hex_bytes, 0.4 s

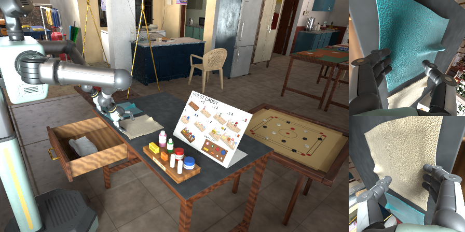R -269 722 1311, 47 82 34, -64 57 -51, 70, tips 0 -44 145, 23 43 147, 0 43 146, -23 43 147. L -441 722 1537, 46 81 36, 64 -58 50, 69, tips 0 44 145, 23 -44 146, 0 -43 147, -23 -43 147. Base. Camera 1565, 2 45 89, 100 -4 0

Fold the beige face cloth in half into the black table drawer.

7E684F7C780080080067F8008008008007F38028008008008008008007E878A7AF800800800650800800800800800800800800800800800800800800800
